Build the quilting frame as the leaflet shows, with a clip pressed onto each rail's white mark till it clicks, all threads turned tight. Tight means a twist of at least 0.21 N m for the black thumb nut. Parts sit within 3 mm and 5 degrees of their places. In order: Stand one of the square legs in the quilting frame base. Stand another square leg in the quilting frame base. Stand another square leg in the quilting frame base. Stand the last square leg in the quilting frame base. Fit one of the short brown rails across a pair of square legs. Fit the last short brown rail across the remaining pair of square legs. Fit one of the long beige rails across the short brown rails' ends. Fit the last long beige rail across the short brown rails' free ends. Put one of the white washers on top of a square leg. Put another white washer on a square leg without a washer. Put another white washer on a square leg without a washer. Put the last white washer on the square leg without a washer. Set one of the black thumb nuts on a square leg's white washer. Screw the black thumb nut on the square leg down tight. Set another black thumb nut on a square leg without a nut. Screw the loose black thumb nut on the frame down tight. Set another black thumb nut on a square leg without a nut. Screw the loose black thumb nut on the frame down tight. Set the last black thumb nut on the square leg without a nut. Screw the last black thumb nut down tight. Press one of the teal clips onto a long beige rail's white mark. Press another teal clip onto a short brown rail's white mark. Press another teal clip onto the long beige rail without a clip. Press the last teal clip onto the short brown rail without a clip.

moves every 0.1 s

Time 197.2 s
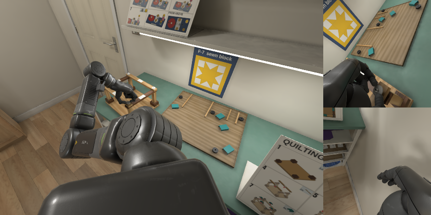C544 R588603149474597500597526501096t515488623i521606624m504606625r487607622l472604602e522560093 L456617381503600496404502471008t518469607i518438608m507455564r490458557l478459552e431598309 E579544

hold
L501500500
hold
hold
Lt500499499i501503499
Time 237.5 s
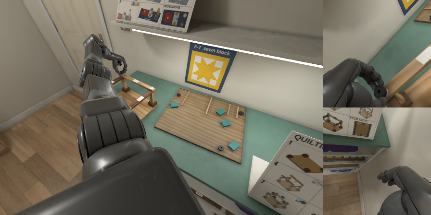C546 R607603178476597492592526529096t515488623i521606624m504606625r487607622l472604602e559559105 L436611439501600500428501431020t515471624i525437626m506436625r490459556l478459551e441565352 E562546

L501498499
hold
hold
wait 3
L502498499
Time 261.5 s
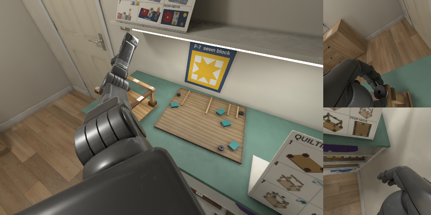C546 R607602178476597492592526529096t515488623i521606624m504606625r487607622l472604602e559559105 L437611439500600500593500464023t516474624i524435625m507436626r490460566l479461559e453580353 E562546

L501500498500541500500t499496499i499501500m500502499
L501499499500550500500t500489498i499502499m499505498r500499498l500500499
L500499499500556500500t500484496i499504498m499508497r500500497l501500497
L500498499500559500500t500484496i499507498m499508497
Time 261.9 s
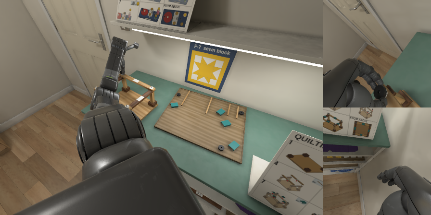C546 R607602178476597492592525529096t515488623i521606624m504606625r487607622l472604602e559559105 L437611439500600499551499414021t516472624i524436625m506436625r490460564l479461558e443589344 E562546

L501498499501559500500r500500497
L501498500501559500500i499508498m500509497r500500497l501500498
L501498500501553500500l500500498
L501498500501544500500r500500497l500500498
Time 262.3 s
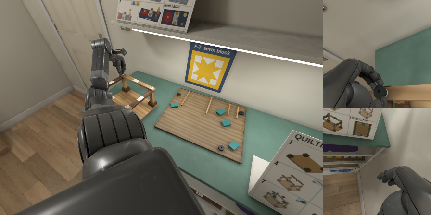C546 R607602178476597492592525529096t515488623i521606624m504606625r487607622l472604602e560559105 L437611439500600500474500403020t516471624i524436625m506437625r490460561l479461555e439586344 E562546

L501498500500537500500t499486496m500508497l500500498
L502498500500532500500
L502498499500521500500r500499498l500499498
L501498499
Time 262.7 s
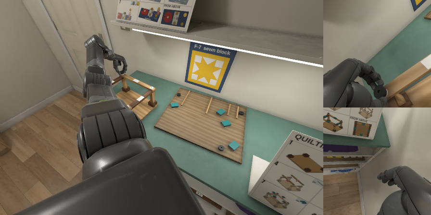C546 R607602178476597492592526529096t515488623i521606624m504606625r487607622l472604602e560559105 L437611439501600500436500423020t516471624i524436625m506437625r490460558l479461553e441573350 E562546

Lt498491498i499505499m500506498
Lr499499499l500499499
hold
Ll500499499
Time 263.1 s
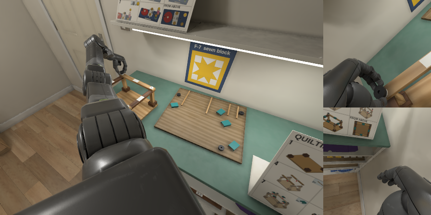C546 R607602178476597492592525529096t515488623i521606624m504606625r487607622l472604602e559559105 L437611439501600500435500424020t515472624i524436626m506437626r490459557l478459552e441572350 E562546

Lt499490497r500499499l500499499
L501498499
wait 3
Lt499495499i500502499m500503499
L502498500500496500500t500500501i500501500m500501500
L502498500500484500500t500501500i500499500m500499500
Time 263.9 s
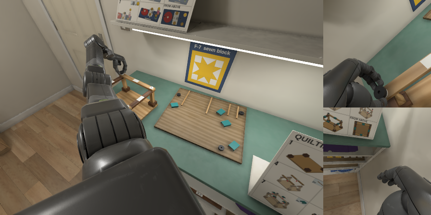C546 R607602178476597492592525529096t515488623i521606624m504606625r487607622l472604602e560559105 L437611439501600500438500422022t515474625i524436626m506436626r490458556l478458551e441573350 E562546

L502498500500471500500t500501500i500498500m500498500
L502499499500463500500t500502499i500497500m500497500e502539484
L502499499500456501500t500502500i500497500m500497500
L502499500500448500500t500504500i500495500m500495500r500500503l500501503
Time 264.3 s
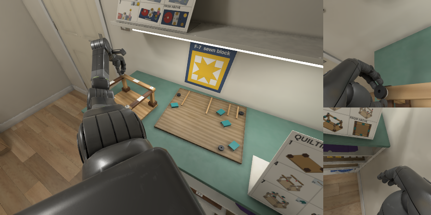C546 R607602178476597492592525529096t515488623i521606624m504606625r487607622l472604602e560559105 L437611439500600500488500401028t515476624i524433626m506433626r490458556l478458551e441587344 E562546

L502499500500443500500t500501500m500496499r500501504
L502499500500441500500i500498500r500502508l501502506
L502499500500440500500l500501503
L502499501500441500500l500500503
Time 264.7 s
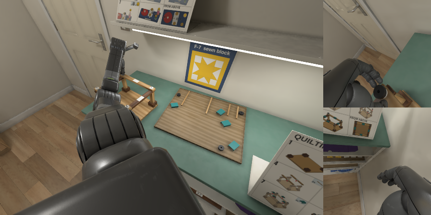C546 R607602178476597492592526529096t515488623i521606624m504606625r487607622l472604602e560559105 L437611439501600500556500417032t515477624i524430626m506429625r490460563l478460556e446590345 E562546

L501498501500449501500r500500502l500500502
L501498500499458501500r500500502
L501498499500464500500
L500498499500471500500l501500501
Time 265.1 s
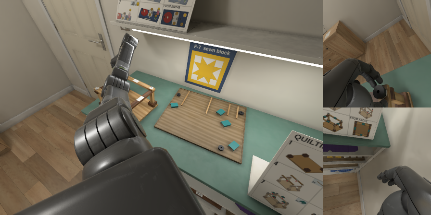C546 R607602178476597492592525529096t515488623i521606624m504606625r487607622l472604602e559559105 L437611439500600500596500472032t515476624i524430626m506429625r490460566l478460558e455581354 E562546

L500498499500483500500
hold
Ll500501501
hold
Lt500499500i500503500m500501500
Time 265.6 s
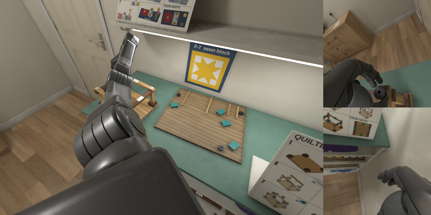C546 R607602178476597492592525529096t515488623i521606624m504606625r487607622l472604602e559559105 L437611439500600500598500482032t515476624i524430626m506429625r490460566l479461559e459576356 E562546

L502499500500501501500t500496500i500506500m500505500
L502499500500502501500i500506500
L502499499500503500500t500496500i500506500m500505500
L502499499500506500500t500496500i500506500m500505500
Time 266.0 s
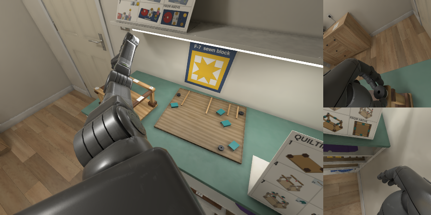C546 R607602178476597492592526529096t515488623i521606624m504606625r487607622l472604602e559559105 L437611439500600500598500478023t515473624i524436626m506434625r490460566l478461559e458577356 E562546

L503499499500517500500t500501500i500502499m500505500e491519490
L502500499500531500500t500498500i499503499m500501500
L501500499500541500500t500491498i499505499m500502499r500500498l500500499
L500500499500550500500t500484496i499507498m500503498r500500497l501500497
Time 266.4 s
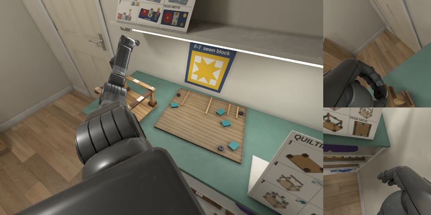C546 R607603178476597492592526529096t515488623i521606624m504606625r487607622l472604602e559559105 L437611439500600500579500438021t516473625i524437626m506436625r490460565l478461559e452586350 E562546

L500499499500556500500t500483495i499509497m500505497
L500499499500559500500t501483495i498510497m500507497r500500497l501499497
L500499499500560500500r500500497l501499497
L500499499500560500500
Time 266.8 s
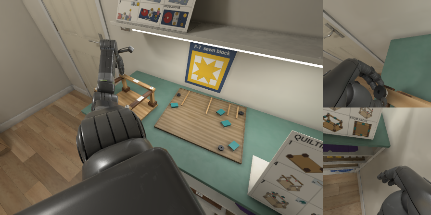C546 R607602178476597493592525529096t515488623i521606624m504606625r487607622l472604602e559559105 L436611439500600499509499400020t515471624i524437626m506436625r490460561l479460555e444592343 E562546

L501499500501557500500i498511497r500500497l500500498
L501498500501549500500
L501498500501538500500r500499497l500500498
L502499500500531500500
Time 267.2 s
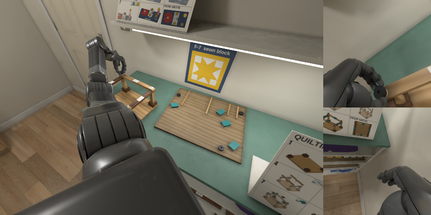C546 R607602178476597492592526529096t515488623i521606624m504606625r487607622l472604602e560559105 L436611439500600501448501415020t515472624i524438626m506436625r490460558l479460553e441582347 E562546

L502499500500528500500
L501498499500519500500r500499498l500499499
hold
hold
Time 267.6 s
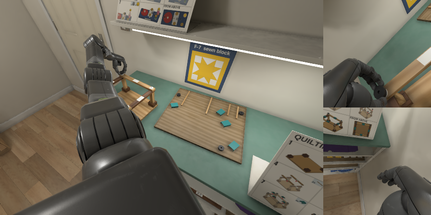C546 R607603178476597492592526529096t515488623i521606624m504606625r487607622l472604602e559559105 L436611439501600500431501428020t515472624i524437626m506436625r490459556l478459552e442570352 E562546

Lt500484496r499498499l500499499
hold
Lt500491498i499506498m500504499r500499500
L502499500500499500500t501499500i500501500m500501500r501501500l500501501
